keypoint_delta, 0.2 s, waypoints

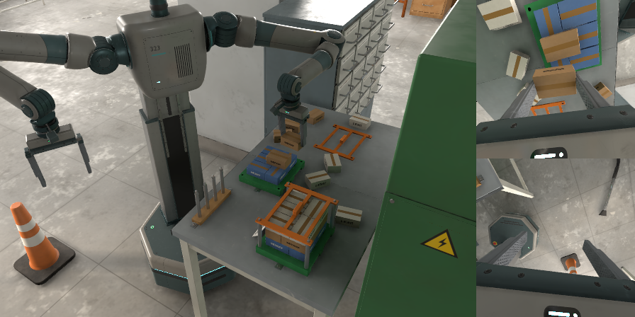R -582 787 970, 0 100 0, -90 0 -43, 128. L 179 910 1301, 11 99 11, -76 1 65, 83. Base. Camera 1070, -3 61 79, 100 4 0

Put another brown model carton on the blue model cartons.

R500500500500500499500500499 L480513517497498487494500517 B500500500
